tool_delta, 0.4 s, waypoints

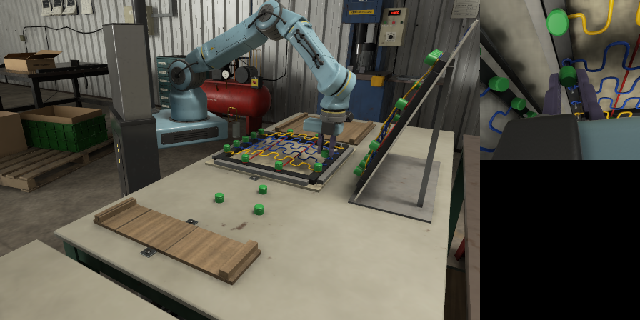R 256 313 892, 0 100 0, -85 0 53, 21. Base. Camera 375, 0 36 93, 100 0 0

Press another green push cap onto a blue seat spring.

R499500503500500500479 B500500500
